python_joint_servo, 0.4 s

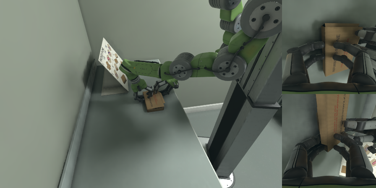R joints -30 -39 9 118 0 -49 31, 388 -69 32, 70 22 -67, 64 21 74, 25, tips 18 -21 147, 18 20 146, -18 20 147, -18 -21 146. L joints -22 15 46 23 58 -125 83, 461 -17 21, -36 -11 -93, -88 -28 38, 20, tips 18 17 130, 18 -19 131, -18 -19 131, -18 18 130. Torso joints 815. Base. Camera 346 710 643, 15 -76 -63, -99 -15 -5
right.servo_j([-0.516, -0.672, 0.165, 2.055, -0.007, -0.862, 0.533])
right.gripper.move(0.025)
right.move_thumb(0.018, -0.021, 0.147)
right.move_index(0.018, 0.020, 0.146)
right.move_middle(-0.018, 0.020, 0.147)
right.move_ring(-0.018, -0.021, 0.146)
left.servo_j([-0.377, 0.258, 0.796, 0.395, 1.004, -2.176, 1.456])
left.gripper.move(0.020)
left.move_thumb(0.018, 0.017, 0.130)
left.move_index(0.018, -0.019, 0.131)
left.move_middle(-0.018, -0.019, 0.131)
left.move_ring(-0.018, 0.018, 0.130)
torso.move(0.815)
base.move(0.000, 0.000, 0.000)

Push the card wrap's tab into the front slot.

right.servo_j([-0.509, -0.665, 0.164, 2.046, 0.000, -0.851, 0.522])
right.gripper.move(0.024)
right.move_thumb(0.019, -0.021, 0.147)
right.move_middle(-0.018, 0.020, 0.146)
right.move_ring(-0.018, -0.020, 0.146)
left.servo_j([-0.403, 0.157, 0.857, 0.484, 0.931, -2.135, 1.459])
left.gripper.move(0.021)
left.move_thumb(0.018, 0.019, 0.132)
left.move_index(0.018, -0.018, 0.131)
left.move_middle(-0.018, -0.017, 0.130)
left.move_ring(-0.018, 0.019, 0.131)
